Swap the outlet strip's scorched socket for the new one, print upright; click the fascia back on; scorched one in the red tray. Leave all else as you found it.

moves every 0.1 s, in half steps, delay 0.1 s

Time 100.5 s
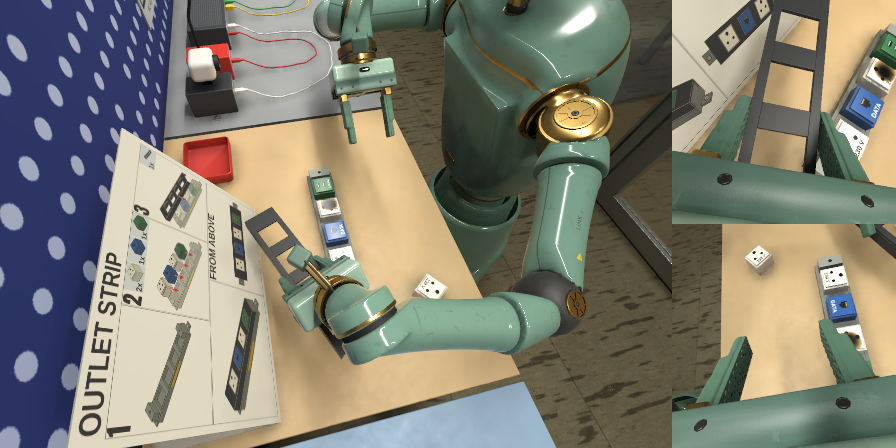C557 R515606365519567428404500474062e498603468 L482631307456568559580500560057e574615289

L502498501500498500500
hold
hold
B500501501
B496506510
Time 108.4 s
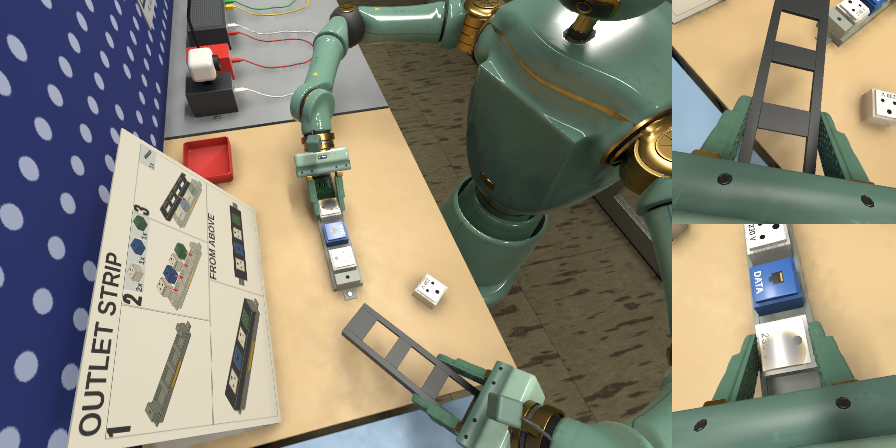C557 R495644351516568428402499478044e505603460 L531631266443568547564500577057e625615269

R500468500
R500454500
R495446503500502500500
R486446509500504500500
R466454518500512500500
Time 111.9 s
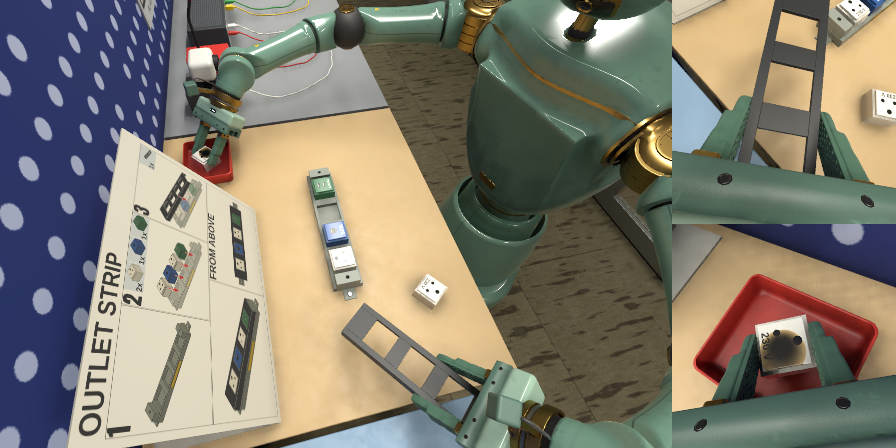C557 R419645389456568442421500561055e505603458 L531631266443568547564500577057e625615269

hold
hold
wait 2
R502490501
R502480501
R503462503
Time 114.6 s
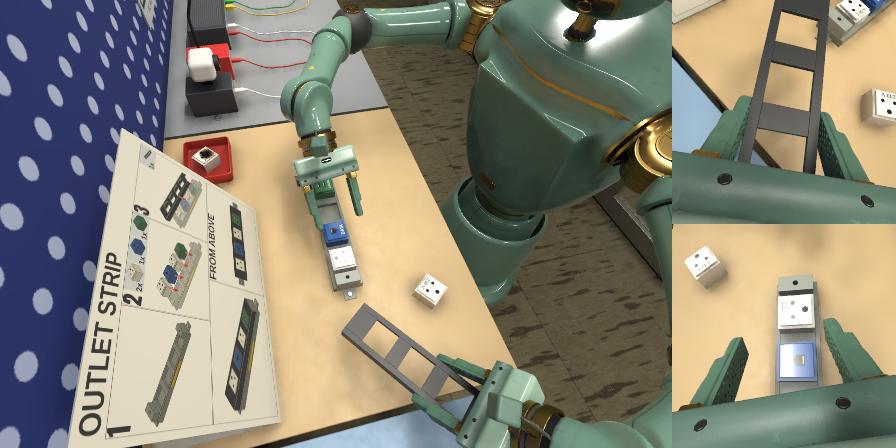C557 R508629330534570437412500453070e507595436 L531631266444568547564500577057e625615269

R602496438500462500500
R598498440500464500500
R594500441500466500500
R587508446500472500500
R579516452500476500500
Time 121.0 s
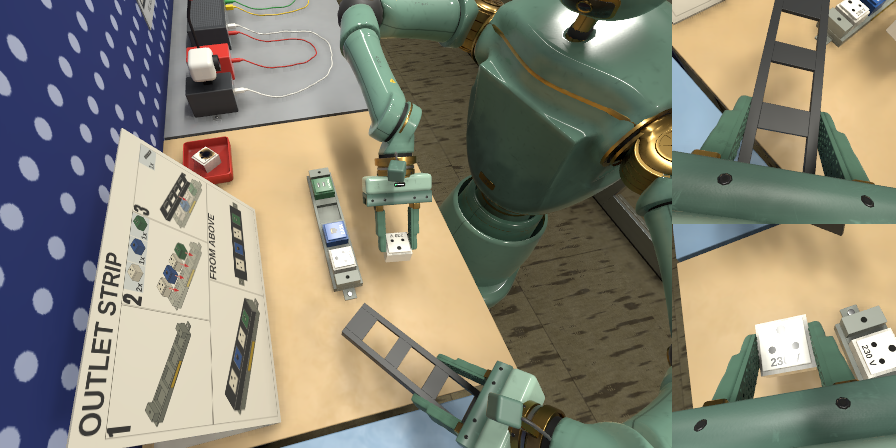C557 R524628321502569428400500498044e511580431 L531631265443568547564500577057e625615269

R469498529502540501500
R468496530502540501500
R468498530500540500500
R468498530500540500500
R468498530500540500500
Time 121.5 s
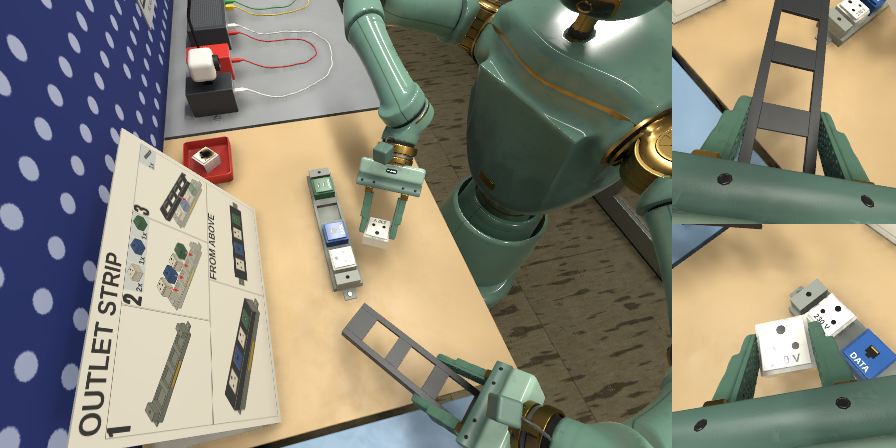C557 R515628328476569432406500533044e511576434 L531631266443568547564500577057e625615269

R468498530500540500500
R468498530502540501500
R470498532502540501500e511478491
R471498530502538501500e512476489
R471498533499538502500e512478489
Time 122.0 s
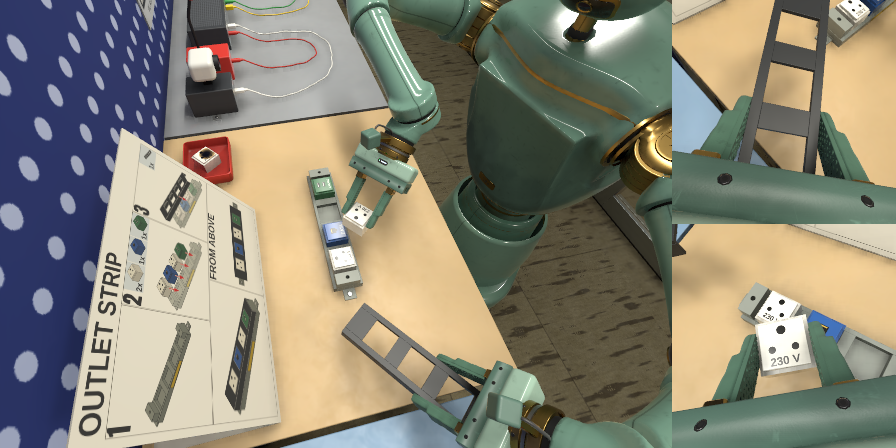C557 R506628336453570445424500565044e513571433 L531631265443568547564500577057e625615269

R470498535500540500500e511484488
R471496533500540500500e512482486
R471496533502540501500e512486484
R471498533502538501500e513486482
R474502533500536500500e512488484
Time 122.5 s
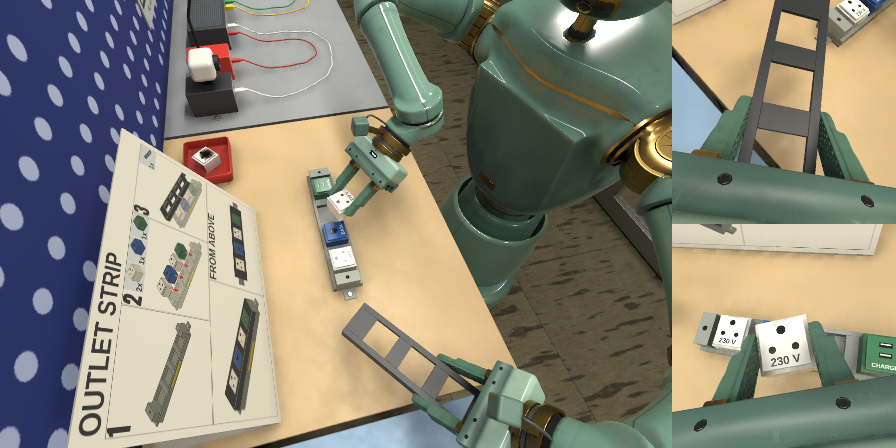C557 R498628346436570467455500589044e516567430 L531631265443568547564500577057e625615269

R478502531499534502500e509494484
R480510525502530501500
R486520519502522501500
R492530512500514500500
R496534507500508500500
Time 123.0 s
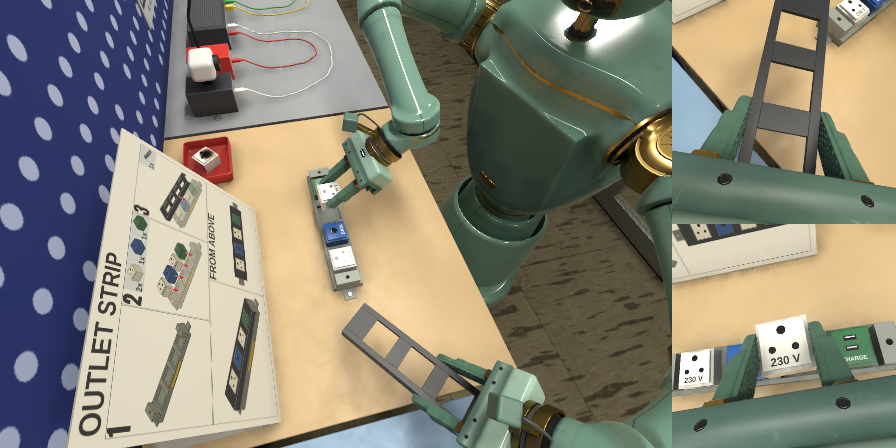C557 R493631351430569483476500597044e517568426 L531631265444568547564500577057e625615269

R499536504
R502532501
R503524500
R502514501
hold
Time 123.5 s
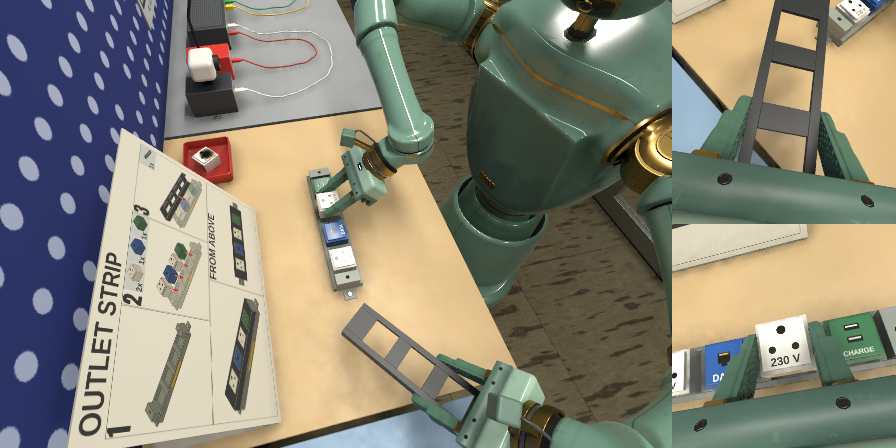C557 R493640352430569485478499598044e516572424 L531631265443568547564500577057e625615269

hold
hold
R502500501
R502504501498500499500
R502508501
R502510501
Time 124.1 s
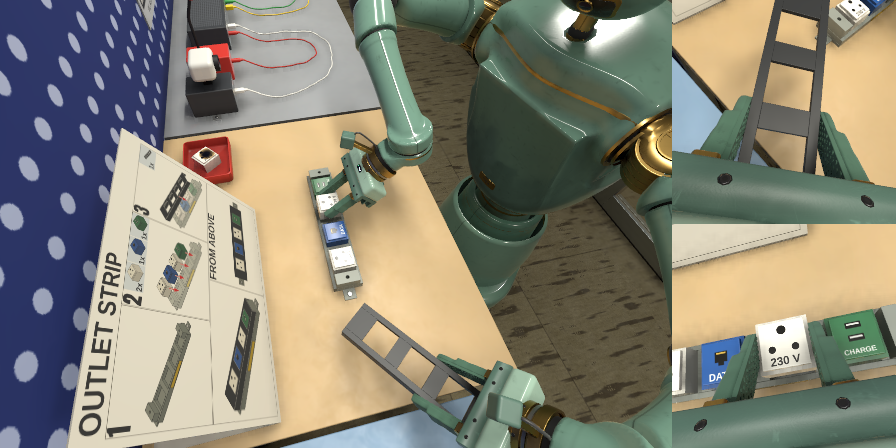C557 R493641352430570484478500598044e515573425 L531631265443568547564500577057e625615269

R502512501
R503512500
R500510500
R500510500
R502508501498498499500
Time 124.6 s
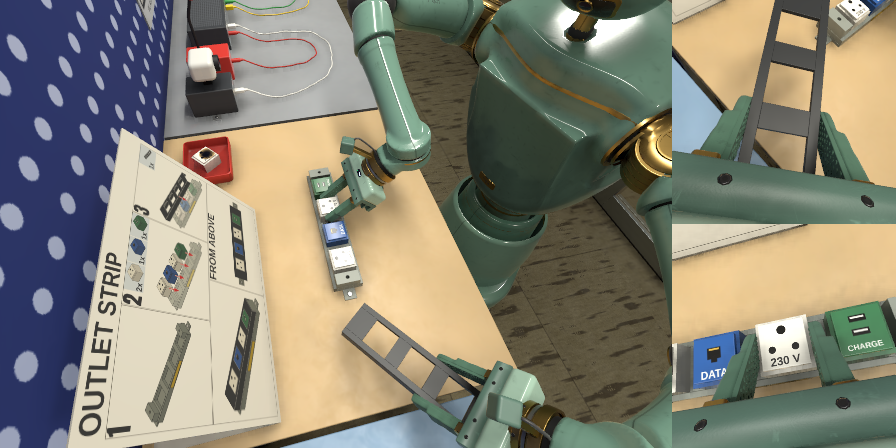C557 R493645352430570484478500598044e515575424 L531631266443568547564500577057e625615269

R502504501
R502504501500500500500
hold
hold
R502504501501500498510
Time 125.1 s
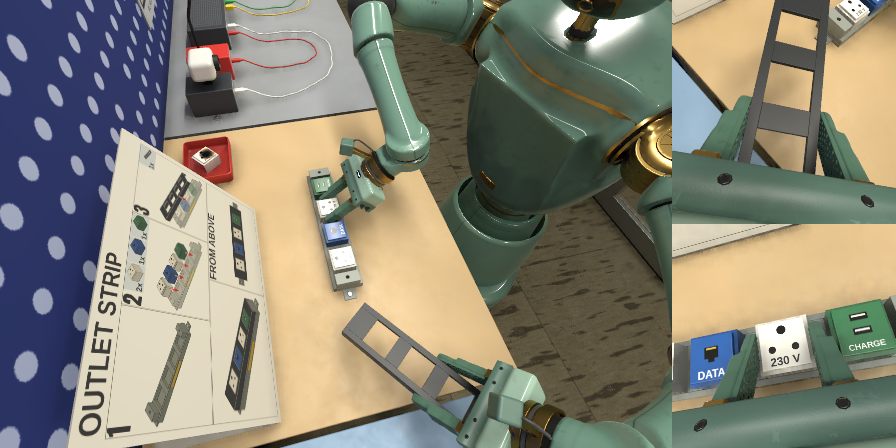C557 R493645352430570483478501597044e515575424 L531631266443568547564500577057e625615269

R502504501501500498508
R500502500500500500500
hold
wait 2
R502490501 L496498510500502500500
R502482501 L490498526500506500500
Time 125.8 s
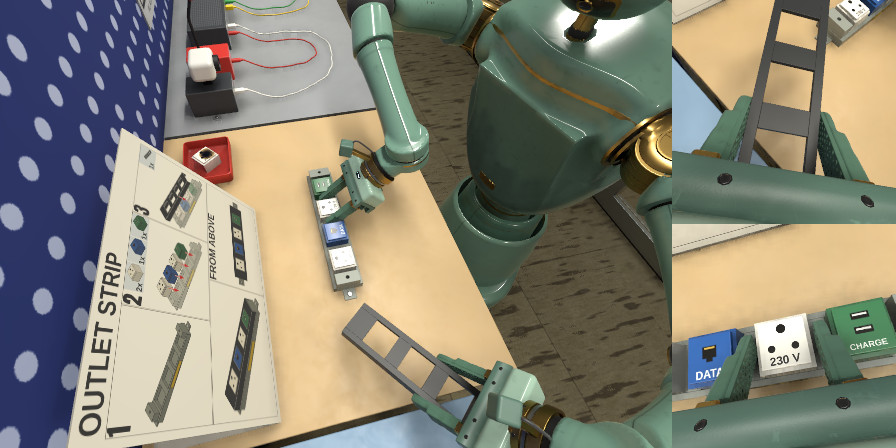C557 R493645352431570484478501597052e515575424 L531631266444568547564500577057e625615269

R500468503 L481496549500512500500
R499456504500500500540 L471496570500516500500
R497442513500502500540 L462496589500520500500
R493432526500504500533 L457494601500522500500
R486426543500508500500 L456494605500524500500
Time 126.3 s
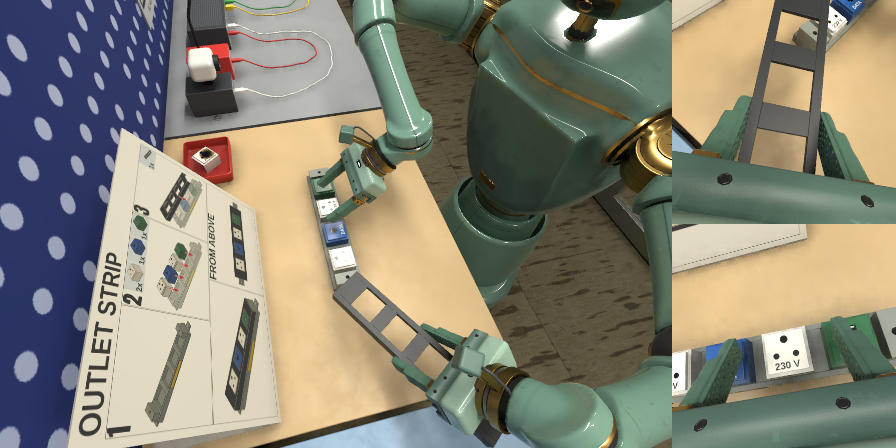C557 R492634354430570484478501598100e516568429 L523630283451568554574500568057e615616271

R478424558500510500500 L456494605499524502500
R475422568500510500500 L457496604499524502500
R475422574502512501500 L456494602500524500500
R473422577502514501500 L455494604500524500500
R473422577502512501500 L456494605500524500500e425500543
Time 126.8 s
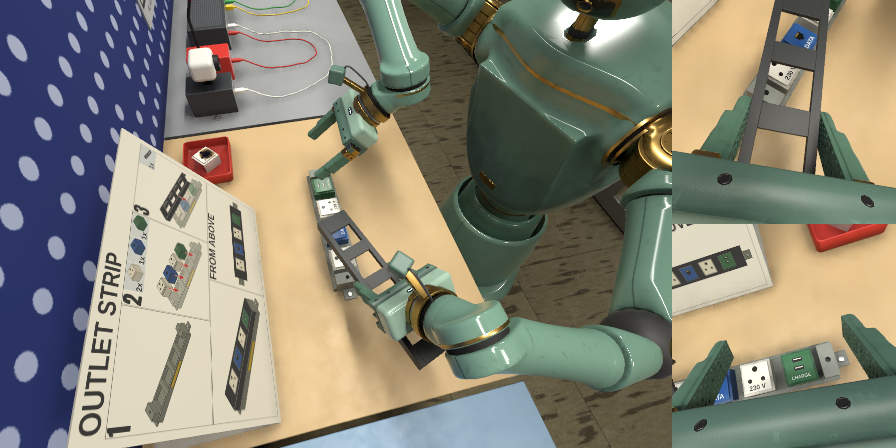C557 R486612372429570491488501599100e518557447 L510629313466568564588500547057e597616279

R475428571500512500500 L456494605502524501500
R479436564500512500500 L457496601502522501500
R482446551500510500500e521474543 L458498594499522502500
R487458542502506501500 L462502586499520502500
R492470527502504501500 L470510567499514502500
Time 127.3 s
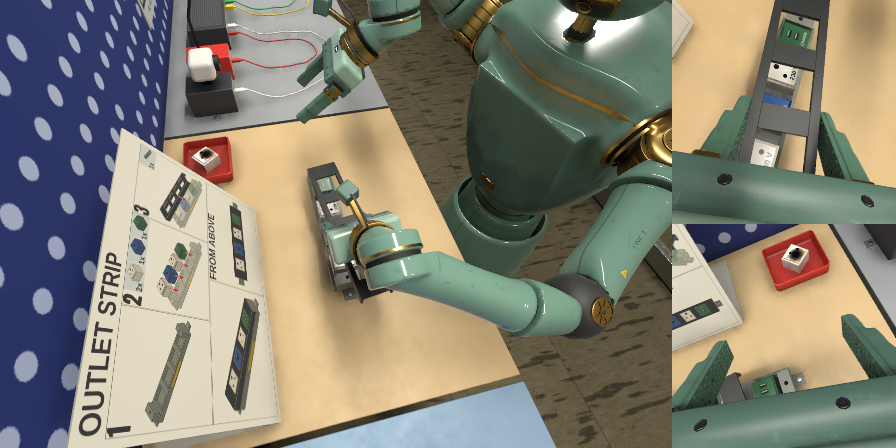C557 R480598387428570497496501600100e522550461 L499629337479568570596500529057e578613293

R495482517 L478520550502510501500
R499490507500502500500 L488530529502506501500
L495538514
L499538504
L500532500500500500500
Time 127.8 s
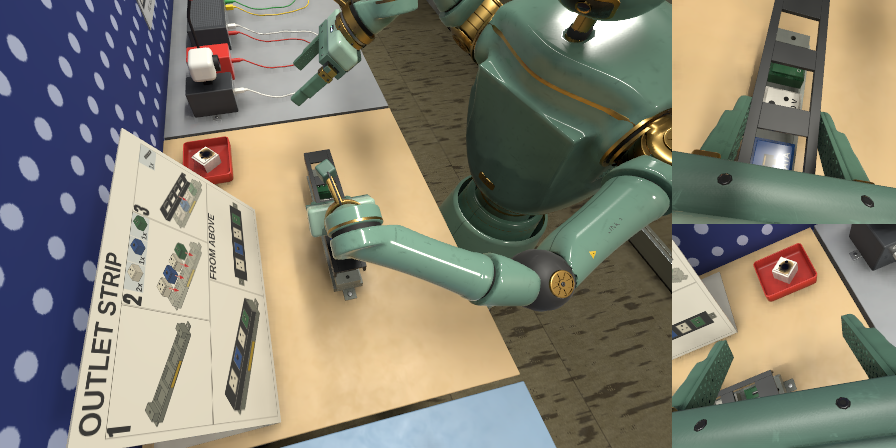C557 R479594390428569498498500600100e523549462 L495637347483568571597500523057e574616299

L501522498
L501512498
L501506498
hold
hold
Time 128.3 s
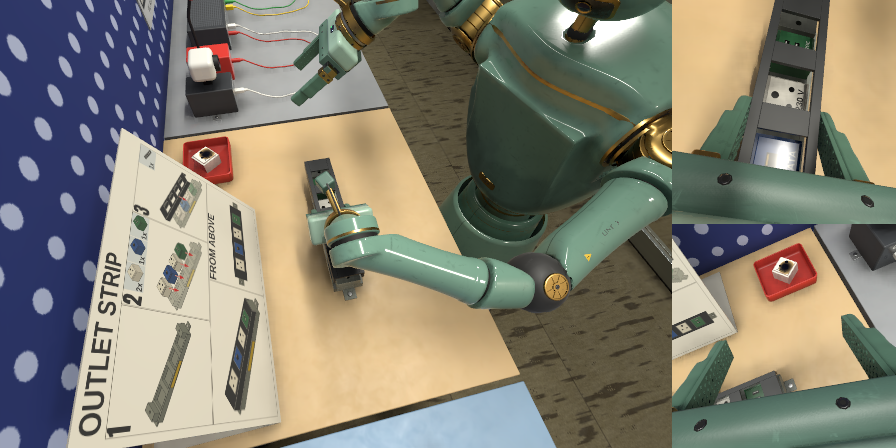C557 R479594390428569498498500600100e523549462 L495641347483568571597500523057e575618299

L502498501
hold
L503500500
L503502500500502500500
L503504500
L502506501
L502506501
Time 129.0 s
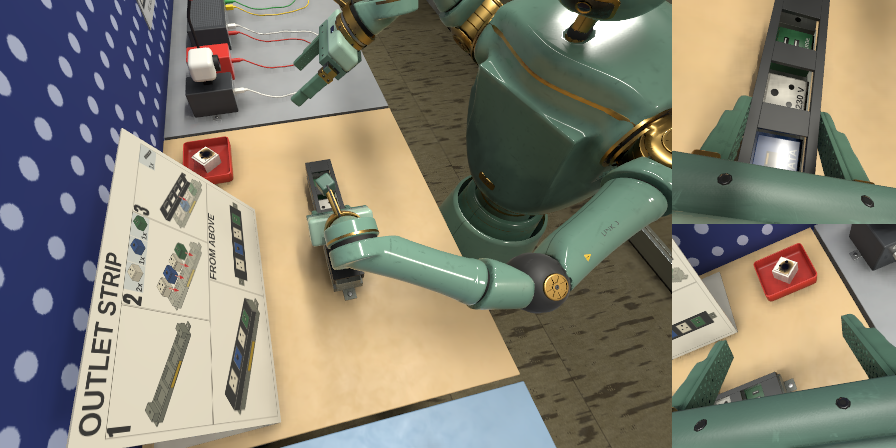C557 R479594390428569498498500600100e523549462 L495642347484568571598500522057e575618299

L500506500
L500506500
L503506500
hold
hold
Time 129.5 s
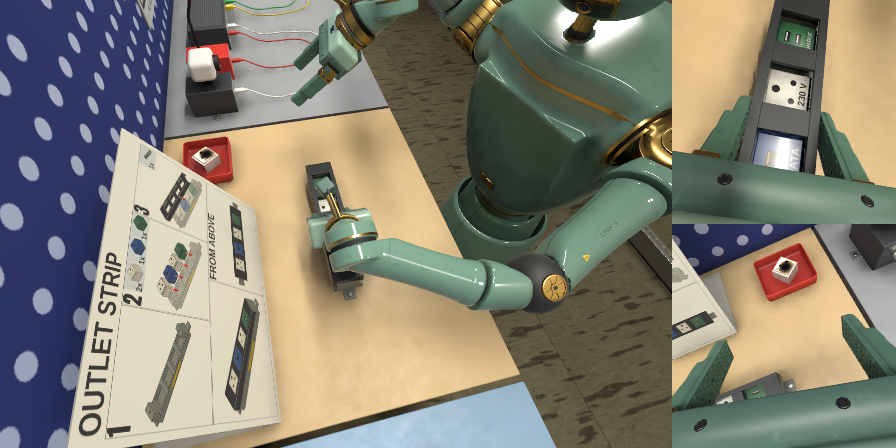C557 R479594390428569498498500600100e523549462 L496644346484568571598500522057e575619299

hold
L499502502
L499504502
L502506501
L502506501
L500508500
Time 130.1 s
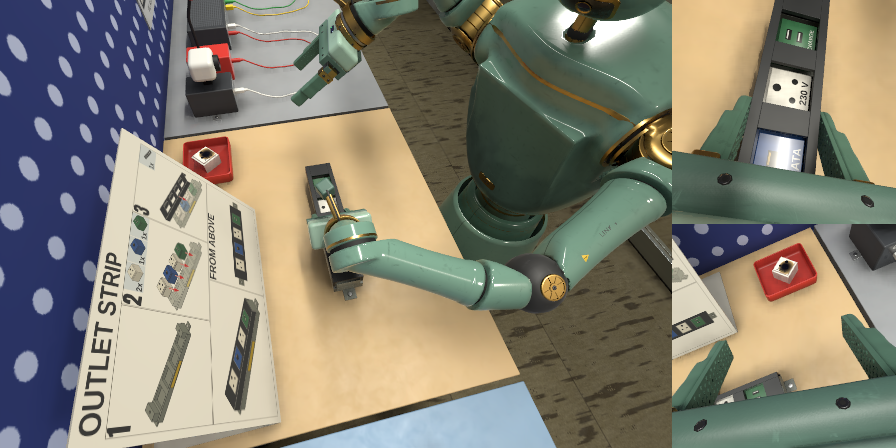C557 R479594390428569498498500600100e523549462 L495645347484568571598500522057e575620299

L500508500
L500506500
L500504500
L500502500
hold
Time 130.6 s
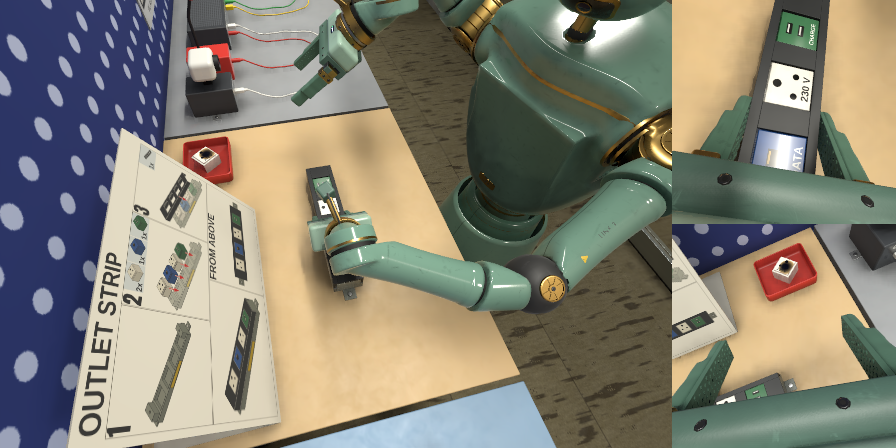C557 R480594390428569498498500600100e523549462 L496647347484568571598500522057e575620299

hold
L500504500
L500508500
L500512500
L500516500
L500520500
L500522500
L500524500
hold
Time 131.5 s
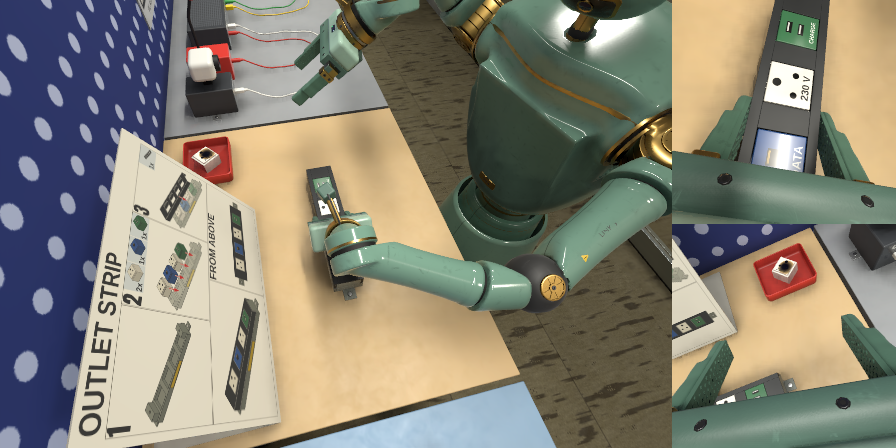C557 R480594390428569498498500600100e523549462 L496647347484568572598500522058e575621299

hold
L498516499
L500510500
L500504500
L500498500
L500496500
L500494500
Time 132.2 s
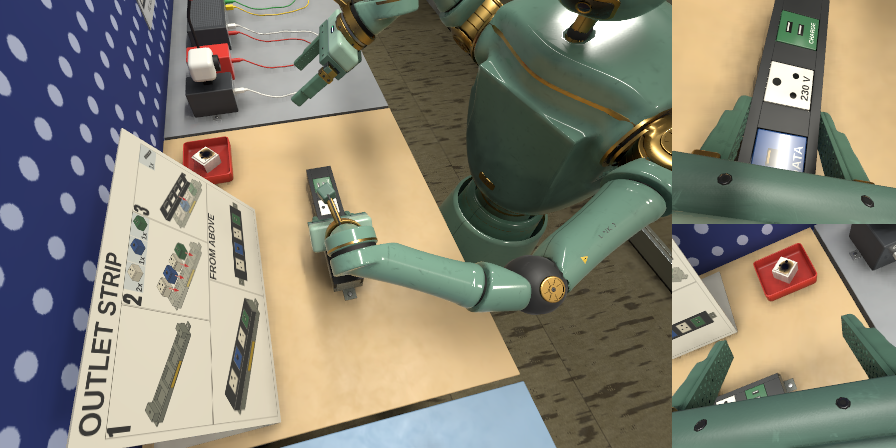C557 R479594390428569498498500600100e523549462 L496647347484568572598500522057e576621299

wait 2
L500496500497500500510
L500496500497500500517
L500498500
L500500500500500500500
L501494498
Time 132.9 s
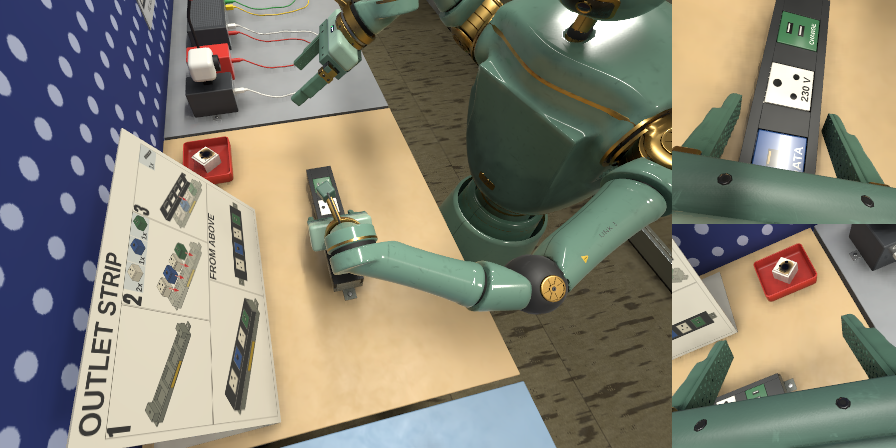C557 R479594390428569498498500600100e523549462 L495647346484569571598500522074e575620299

L503484500
L504468495
L505452488500500500536
L508440475e499472492
L510434461e502466486
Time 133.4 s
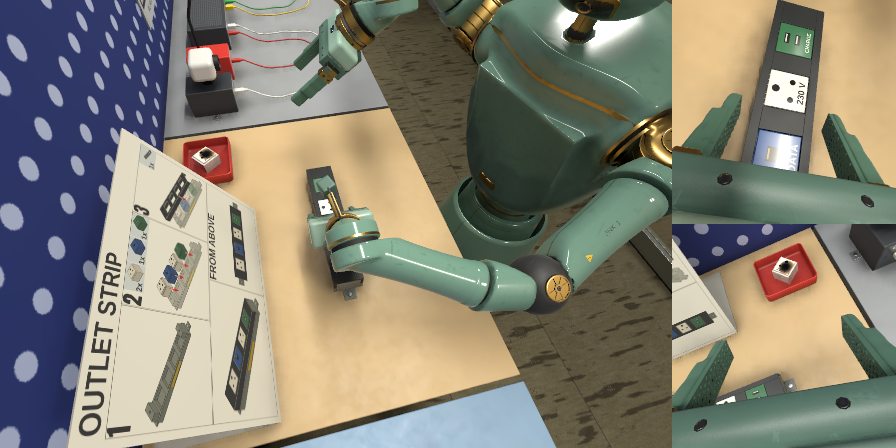C557 R479594390428569498498500600100e523549462 L496638344484568571598500522110e575616297

L515432444
L517436432
L518440431
L517446438
L514456448
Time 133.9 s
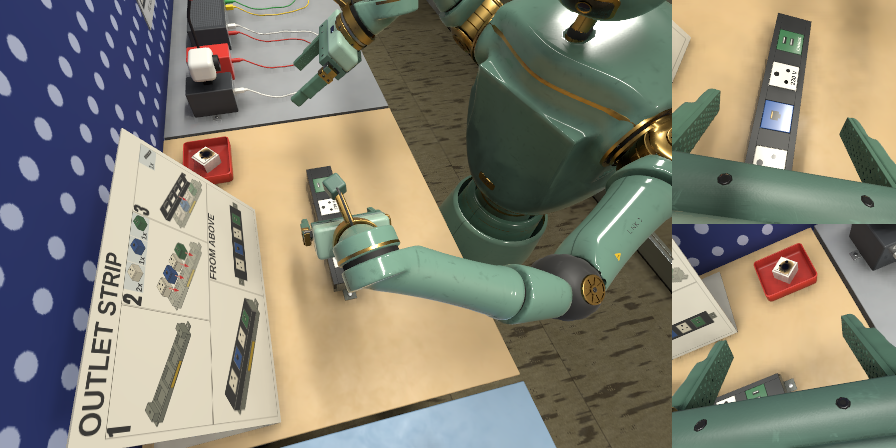C557 R479594390428569498498500600100e523549462 L500621327484568571597500522110e578604291

L510466458
L508476473
L506486484
L502494494
L501498498
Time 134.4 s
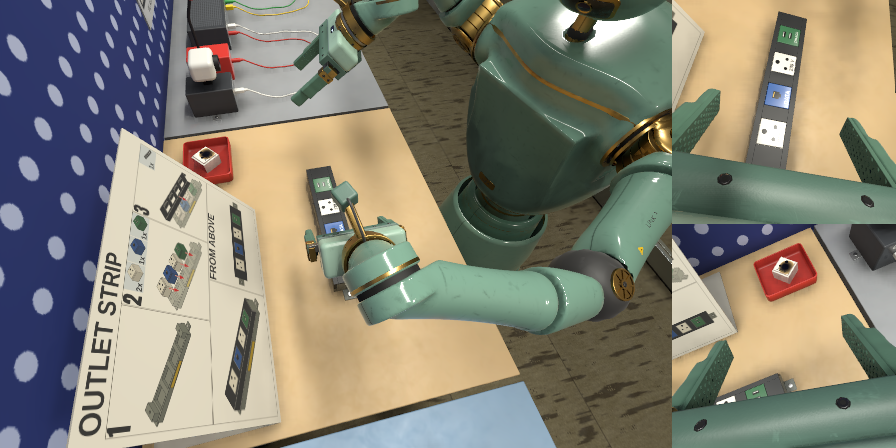C557 R479594390428569498498500600100e523549462 L502616320484568571598500522110e579599290

hold
hold
hold
hold
hold
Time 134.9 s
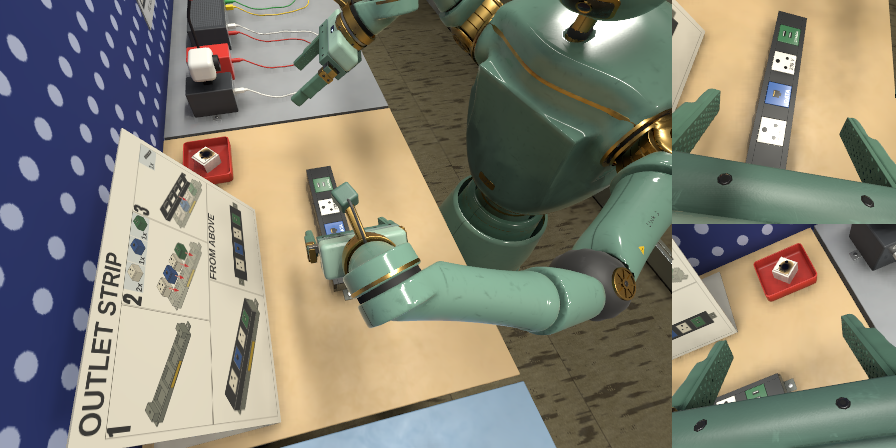C557 R479594390428569498498500600100e523549462 L502616320484568571598500522110e579599290

hold
hold
hold
hold
hold
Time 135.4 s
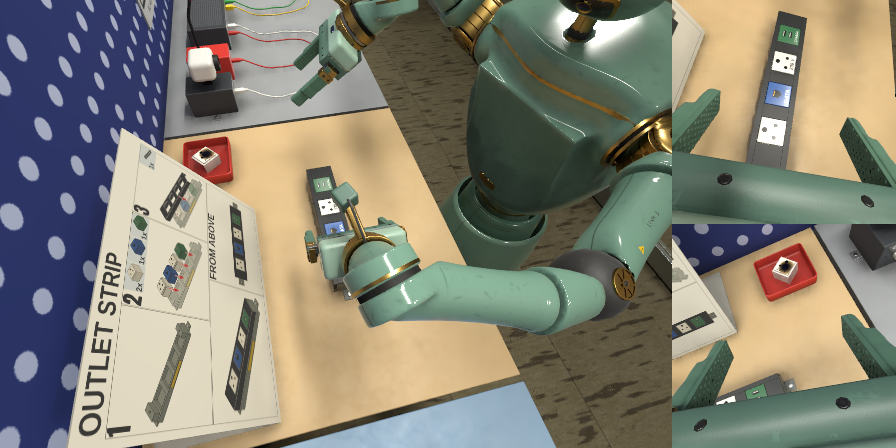C557 R479594390428569498498500600100e523549462 L502616320484568571598500522110e579599290

done
